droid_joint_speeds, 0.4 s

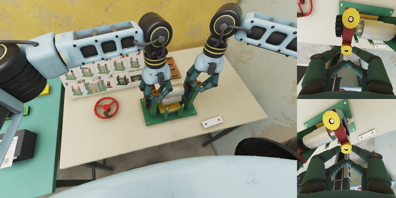R joints 86 73 -87 121 -80 94 -19, 362 -267 228, -19 8 -98, -38 -92 0, 20, tips 18 -18 130, 19 18 131, -19 5 126, -19 -6 126. L joints 88 -2 -90 82 -80 90 0, 361 -105 228, -21 -2 -98, 10 -99 0, 21, tips 19 18 130, 19 -19 131, -19 -6 126, -19 5 126. Torso joints 766. Base. Camera 118 -18 649, 48 -11 -87, -23 -97 0

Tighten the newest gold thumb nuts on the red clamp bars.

[-0.10, 0.24, 0.09, 0.20, -0.13, -0.42, 2.14, 0.95, 0.000, 0.000, 0.000, 0.000, 0.000, 0.000, 0.000, 0.000, 0.000, 0.000, 0.000, 0.000, 0.08, -0.19, -0.08, -0.11, -0.18, 0.27, -2.10, 0.94, 0.000, 0.000, 0.000, 0.000, 0.000, 0.000, 0.000, 0.000, 0.000, 0.000, 0.000, 0.000, 0.000, 0.000, 0.000, 0.000]
